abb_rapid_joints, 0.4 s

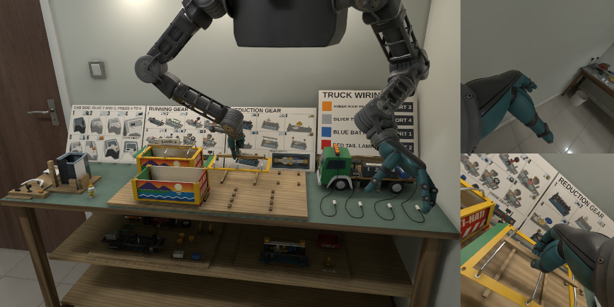R joints 26 47 -125 113 -135 66 71, -96 -258 116, -7 -2 -100, -93 -35 8, 7, tips 15 37 124, 23 59 125, 7 59 125, -10 42 57. L joints -49 18 4 130 -34 -53 138, 323 398 281, 74 -9 -67, -1 -99 12, 96, tips 15 12 123, 21 -106 124, 4 -106 125, -13 -107 122. Torso joints 651. Base. Camera 1062 425 642, -80 -49 -36, -51 86 -3
T_ROB_R: MoveAbsJ [26.1,47.3,-125.2,113.0,-135.2,66.0,71.3], vmax, fine, tool0;
T_ROB_R: g_MoveTo 6.7;
T_ROB_R: Set_thumb [15.2,36.9,124.4];
T_ROB_R: Set_index [23.5,58.8,125.1];
T_ROB_R: Set_middle [7.0,58.5,125.2];
T_ROB_R: Set_ring [-9.9,42.0,56.8];
T_ROB_L: MoveAbsJ [-48.7,18.1,4.3,129.9,-34.2,-53.3,138.4], vmax, fine, tool0;
T_ROB_L: g_MoveTo 96.0;
T_ROB_L: Set_thumb [15.0,12.0,123.1];
T_ROB_L: Set_index [21.1,-105.7,124.2];
T_ROB_L: Set_middle [4.0,-106.2,125.3];
T_ROB_L: Set_ring [-12.6,-106.9,121.5];
Set_torso [651.3];
Set_base [0.0,0.0,0.0];

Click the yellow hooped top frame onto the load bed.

T_ROB_R: MoveAbsJ [36.5,54.6,-122.5,128.7,-128.5,76.9,70.1], vmax, fine, tool0;
T_ROB_R: g_MoveTo 0.0;
T_ROB_R: Set_thumb [17.0,56.9,116.4];
T_ROB_R: Set_index [21.9,49.5,121.9];
T_ROB_R: Set_middle [5.9,48.1,120.5];
T_ROB_R: Set_ring [-9.9,43.0,55.8];
T_ROB_L: MoveAbsJ [-48.7,18.1,4.3,130.0,-34.2,-53.3,138.4], vmax, fine, tool0;
Set_base [0.1,-0.1,0.0];
